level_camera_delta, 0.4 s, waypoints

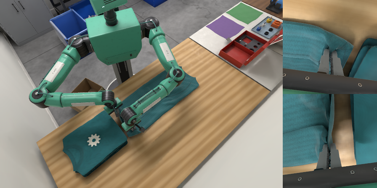R -236 1035 482, 5 100 4, -76 7 -64, 4. L -123 1036 363, 0 100 0, -78 0 -63, 5. Base. Camera 1900, -6 86 51, 100 7 0

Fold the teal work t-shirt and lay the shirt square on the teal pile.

R501495501500500500499 L502495501500500500499 B500500500
